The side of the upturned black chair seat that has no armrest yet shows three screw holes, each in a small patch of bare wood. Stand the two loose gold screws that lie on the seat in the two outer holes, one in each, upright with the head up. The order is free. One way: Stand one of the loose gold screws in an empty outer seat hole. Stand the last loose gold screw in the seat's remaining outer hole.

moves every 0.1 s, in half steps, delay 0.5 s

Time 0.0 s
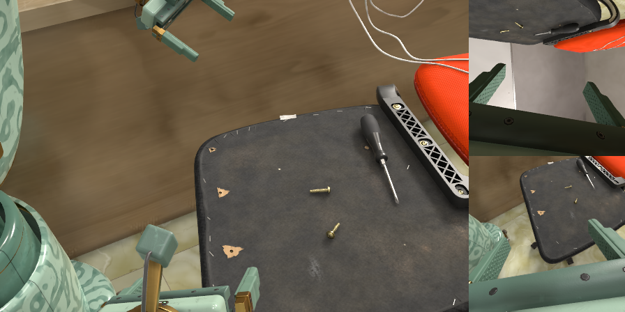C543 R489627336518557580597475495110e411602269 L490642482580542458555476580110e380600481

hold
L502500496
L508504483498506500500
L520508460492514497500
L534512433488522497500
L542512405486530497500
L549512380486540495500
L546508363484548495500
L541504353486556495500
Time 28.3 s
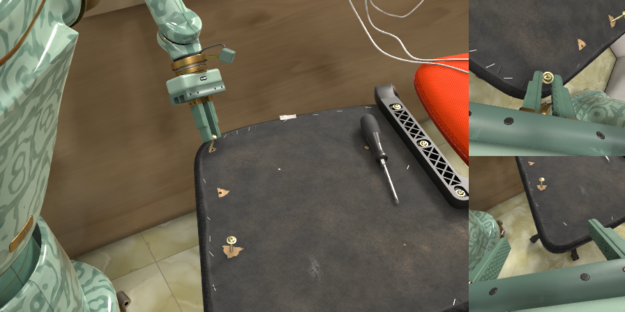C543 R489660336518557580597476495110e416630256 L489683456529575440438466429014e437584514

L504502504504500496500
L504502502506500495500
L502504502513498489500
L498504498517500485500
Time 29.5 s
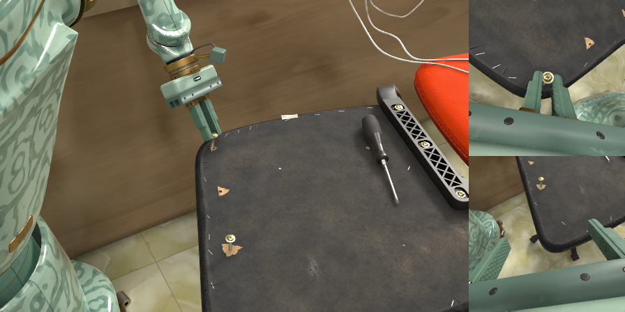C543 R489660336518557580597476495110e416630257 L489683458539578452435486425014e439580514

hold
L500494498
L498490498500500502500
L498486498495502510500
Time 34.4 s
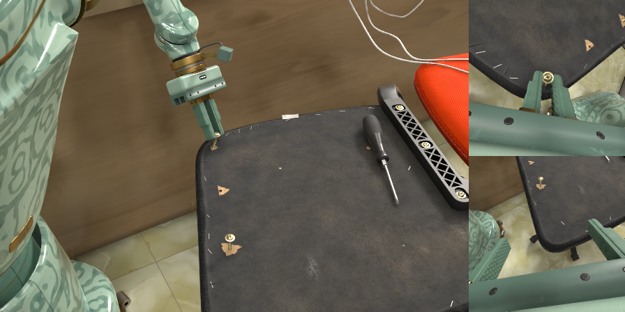C543 R489660336518557580597476495110e416630256 L490684459535577447437478426014e437583514

L494502495507500493500
hold
L498500498
hold
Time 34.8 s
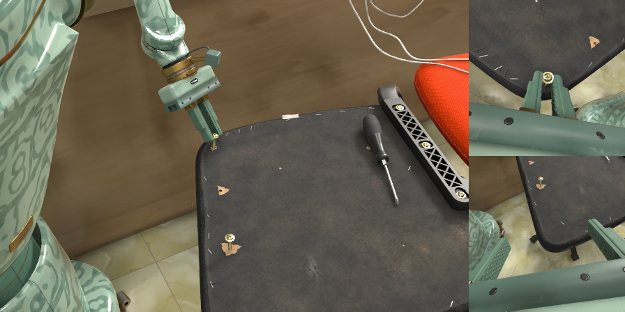C543 R489660336518557580597476495110e416630256 L489684458544579457435496424014e441580514

L498500500500500500526
hold
hold
hold
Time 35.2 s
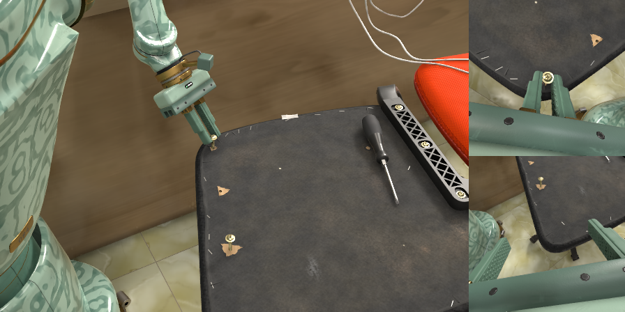C543 R489660336518557580597476495110e416630256 L489684457548579461435502424014e444580514

hold
L498490500
L496476502e498474498
L489456507
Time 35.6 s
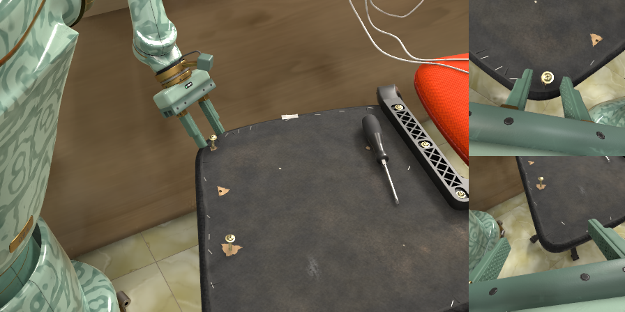C543 R489660336518557580597476495110e416630256 L489684457548579461435502424040e444580514

L483436515
L476430520
L472438524
L474456522
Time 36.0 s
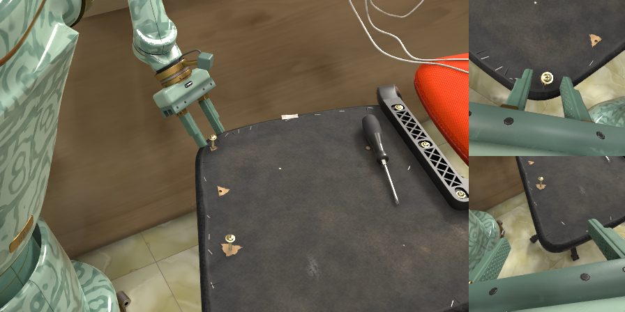C543 R489660336518557580597476495110e416630256 L488683457548579461435502424040e444580514

L479472516
L487486509
hold
hold
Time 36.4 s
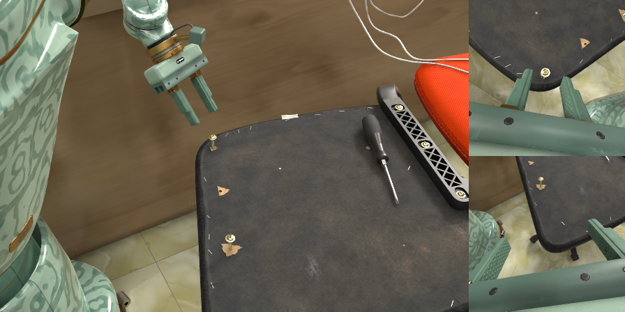C543 R489660336518557580597476495110e416629257 L484671461548579461435502424040e435568512

hold
hold
hold
hold
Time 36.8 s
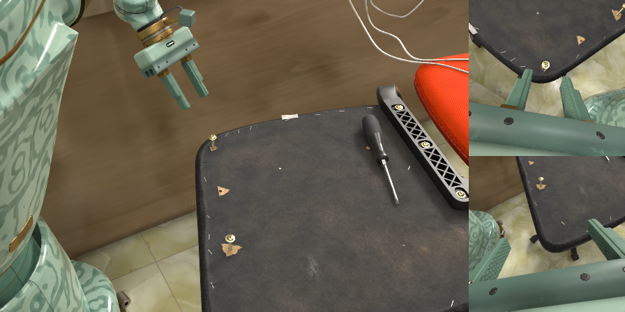C543 R489660336518557580597476495110e416630257 L481666464548579461435502424040e422562508

hold
hold
hold
hold
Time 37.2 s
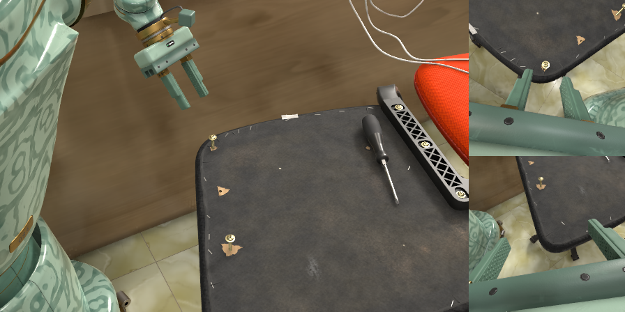C543 R489660336518557580597476495110e416629257 L481666464548579461435502424040e422562508

hold
hold
hold
hold
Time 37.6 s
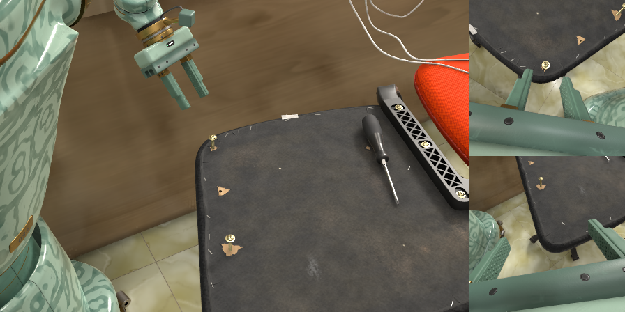C543 R489660336518557580597476495110e416629257 L481666464548579461435502424040e422562508

done
